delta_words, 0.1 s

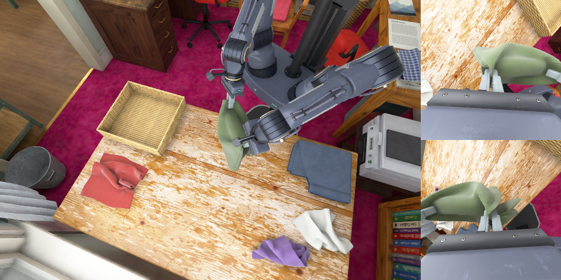R 52 716 485, -5 96 -28, -34 25 91, 5. L 106 717 309, -21 96 19, -26 -24 93, 5. Base. Camera 1837, -4 91 41, 100 4 0

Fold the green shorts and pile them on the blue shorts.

R left 11 up 2 near 5 tipnear 1 ccw 6 tipleft 2 close 5 L right 9 up 2 away 1 tipnear 1 ccw 6 tipleft 2 close 1 B500500500
